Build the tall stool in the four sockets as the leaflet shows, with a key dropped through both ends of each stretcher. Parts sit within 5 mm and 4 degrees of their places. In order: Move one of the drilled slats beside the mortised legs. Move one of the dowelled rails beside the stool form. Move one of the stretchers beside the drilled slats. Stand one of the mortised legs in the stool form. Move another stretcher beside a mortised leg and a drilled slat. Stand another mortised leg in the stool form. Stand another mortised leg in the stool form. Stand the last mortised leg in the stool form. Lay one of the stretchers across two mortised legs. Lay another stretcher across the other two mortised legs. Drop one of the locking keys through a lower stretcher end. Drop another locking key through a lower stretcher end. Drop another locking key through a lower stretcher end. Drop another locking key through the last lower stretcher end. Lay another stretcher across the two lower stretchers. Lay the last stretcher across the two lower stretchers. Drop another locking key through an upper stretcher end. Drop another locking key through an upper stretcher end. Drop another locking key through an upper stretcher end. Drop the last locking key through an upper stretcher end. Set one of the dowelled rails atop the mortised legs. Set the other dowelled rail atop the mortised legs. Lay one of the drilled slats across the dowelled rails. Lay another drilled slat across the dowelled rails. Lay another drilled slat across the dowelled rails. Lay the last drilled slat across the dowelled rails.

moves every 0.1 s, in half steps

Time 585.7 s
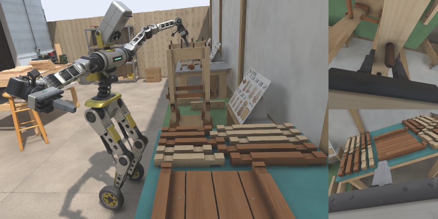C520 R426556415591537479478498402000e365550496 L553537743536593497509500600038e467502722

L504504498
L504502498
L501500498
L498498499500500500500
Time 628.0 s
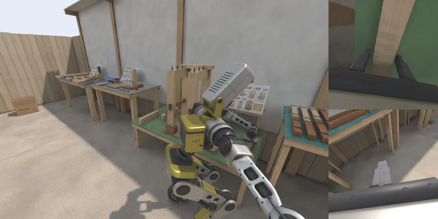C522 R672619258590537521523498403000e580612304 L682706502500600500423500563059e621620526

L502524500
L502518500
hold
hold
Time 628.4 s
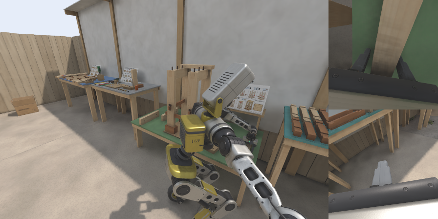C522 R672619258590537521523498403000e580611304 L682710502500600500423500564059e621623524

hold
L500500500500500500460
L500500500500500500460
L498500500500500500460
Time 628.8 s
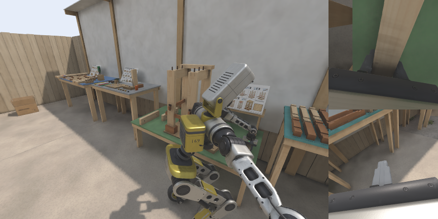C522 R672619258590537521523498403000e580611304 L682710501500600500423500563038e621623524

L498500500500502500490
L498494500500502500490
L500484500500500500490
L502468500
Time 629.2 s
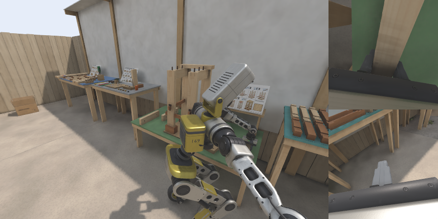C522 R672619258590537521523498403000e580612304 L682709502500600500423500564038e621622525

L502456500
L502460500
L502478500
L502490498
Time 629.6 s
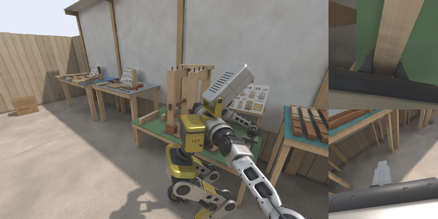C522 R672619258590537521523498403000e580611304 L682703502500600500423500564038e621618527

L500496500
hold
R503490492498504500500 L502484502504502498500
R506472478496510500500 L506460504508506497500e504470506
R506458468494514500500 L509430509512510495500e505452510
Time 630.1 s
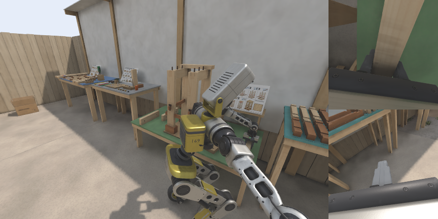C522 R672616256591537518520497402000e581610304 L682699502501600503424499565038e621616528

R507454466492516499500 L513406513519514493500e501442514
R504464474494512500500 L515392515523516494500e501436510
R501482488496506500500 L515388513523516494500
R500496496 L515388513523516492500
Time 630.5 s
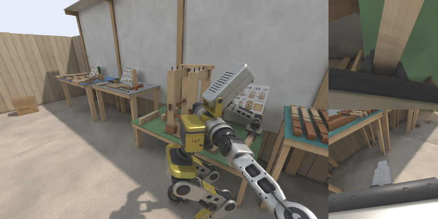C522 R673609251592538509512493401000e582605304 L685678505507598517432492573038e621603530

L513388513523516492500
L511386511523518492500
L511388509525518492500
L511388509525516492500
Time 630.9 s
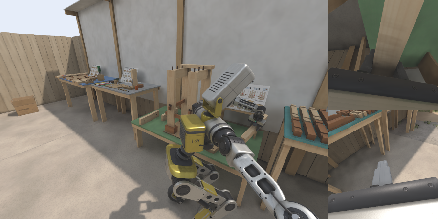C522 R673609251592538508512492401000e582605304 L688654508517593533441483579038e620591530

L510386507523516492500
L508386507523518492500e488442493
L506386504525518490500e487440491
L504386504527518490500e485444491
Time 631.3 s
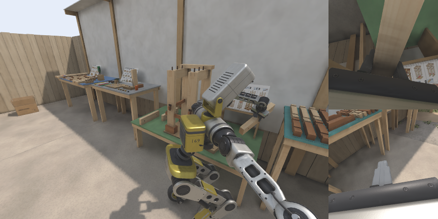C522 R673609251592538508512493401000e582605304 L690630509528585546451472582038e618578529

L504384502525518490500e483448491
L502384502525518490500e481450491
L500384500525518490500e481452491
L500386500527518490500e477452492
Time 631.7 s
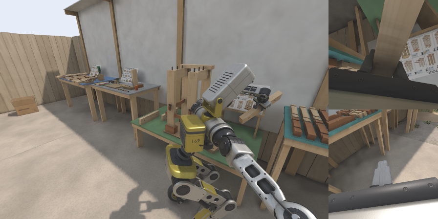C522 R673609251592538508512493401000e582605304 L690606510541572556460459582038e614568527

L498386500527518490500e475454492
L498384500527518490500e473456492
L498384500525518490500e470458494
L496384500525518488500
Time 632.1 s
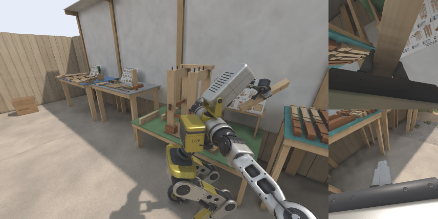C522 R673609251592538508512493401000e582605304 L690582510554558562468446578038e609558525

L496384498527518488500
L496384498529518488500
L498382498527518488500
L498382498527518488500
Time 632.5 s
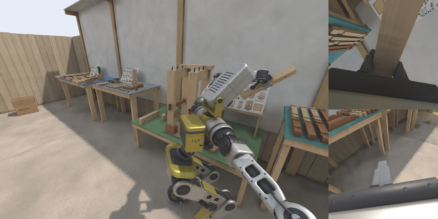C522 R673609251592538508512493401000e582605304 L690557510566540563474433570038e603551524

L498384498527518488500
L498384498527518488500
L498384498527516488500e473474486
L498382496529516488500e475474484
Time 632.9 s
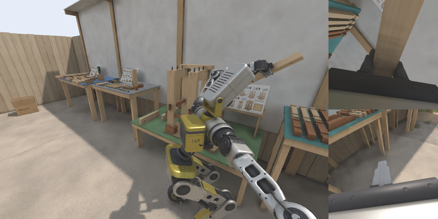C522 R673609251592538508512492401000e582605304 L689532509577522560477422558038e597546522

L500382494529516488500
L502384494529516488500
L502384494529516490500
L503384492529516490500
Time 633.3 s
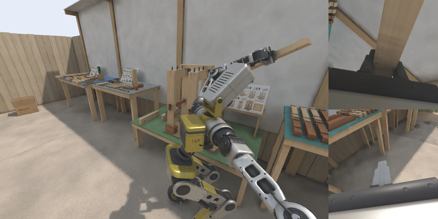C522 R673609251592538508512493401000e582605304 L690508508585504553478412543038e595542518

L502382494527516488500
L502396494525514490500
L500416494521510492500
L500446494515506493500
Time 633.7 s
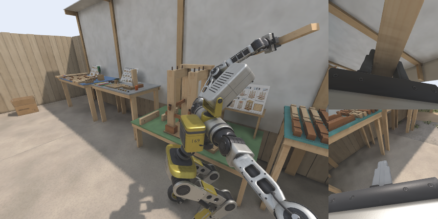C522 R673609251592538508512493401000e582605304 L691486507590490543476407528038e595539511

L500476498
hold
hold
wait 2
B500500501
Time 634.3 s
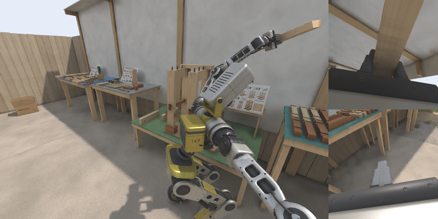C522 R673609251592538508512493401000e582605304 L691483507590487542475407526038e595539510

B500500505
B500500513
L498496500 B500500523
R502500500 B500500532
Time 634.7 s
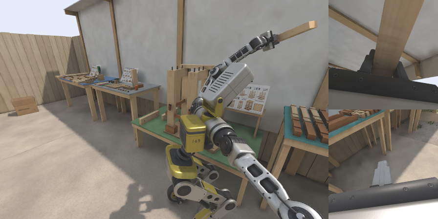C522 R680609256592538512516493402000e587605305 L688483512588487545474407525038e592539512

R502500502 L498496502 B500500540
R502500502 B500500549
L498498502 B500500557
B500500563
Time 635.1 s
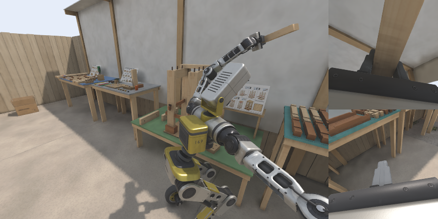C522 R704609276589538525529493405000e604605311 L675483530581487557470407521038e581539517

R500498500 B500500568
L498496500 B500500573
R500500500 B500500577
B500500580
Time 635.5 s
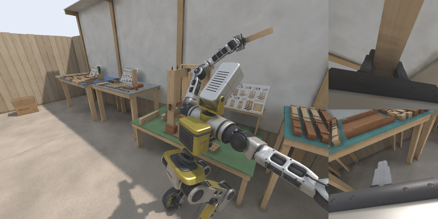C522 R734609312582538543549493413000e629605325 L651483555567487573466407514038e561539521

R500500500 B500500581
B500500582
B500500581
B500500579
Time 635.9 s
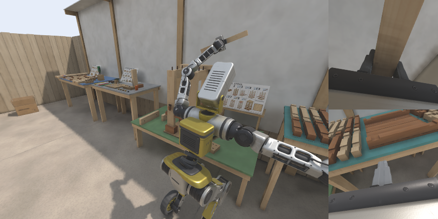C522 R758609360569538562569493428000e653605346 L618483575547487587464407506038e539539520

B500500576
B500500572
B500500567
B500500561
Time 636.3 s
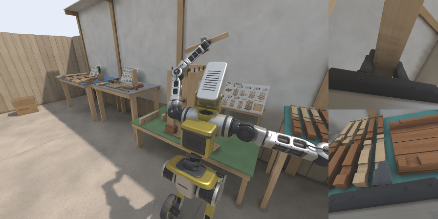C522 R768609401556538574582493443000e669605370 L589483584529487595464407499038e520539515

B500500554
R500500496 B500500547
L502498498 B500500539
B500500530
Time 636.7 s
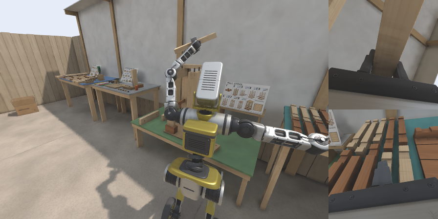C522 R770609437542538582590493457000e677605388 L562483588513487598464407493038e509539509

R498500498 B500500520
R498500496 L502496498 B500500510
R500500494 L504496498
hold
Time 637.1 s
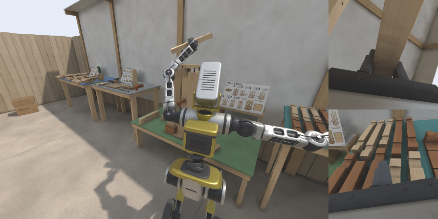C522 R769609445539538584592493461000e678605392 L557483588509487599465407491038e506539507

hold
hold
L502502506500506506500
L503508514499514512500
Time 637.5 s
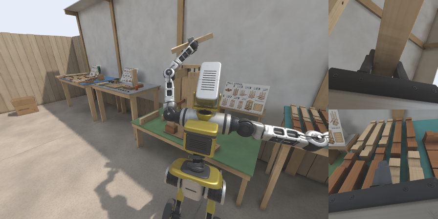C522 R769609445539538584592493461000e678605392 L557483589511488599466406492038e506539508

L502520524497520516500
L504532528497524520500
L506550533498526522500
L503566534498528520500
